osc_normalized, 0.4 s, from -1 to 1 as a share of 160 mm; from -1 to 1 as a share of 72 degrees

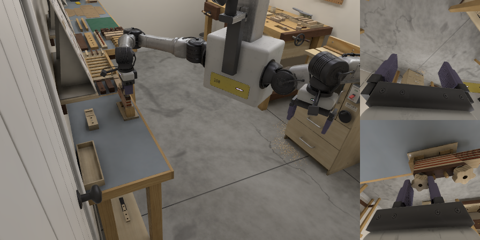R 387 -373 150, 0 0 -100, -44 -90 0, 35. L 323 410 316, 0 0 -100, 0 -100 0, 94. Base. Camera 1080 531 784, -62 -52 -59, -65 76 2

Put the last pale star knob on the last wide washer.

[0.021, 0.007, -0.001, 0.001, 0.002, -0.675, 1.00, 0.000, 0.000, 0.000, 0.000, 0.000, 0.000, -1.00, 0.000, 0.000, 0.000]
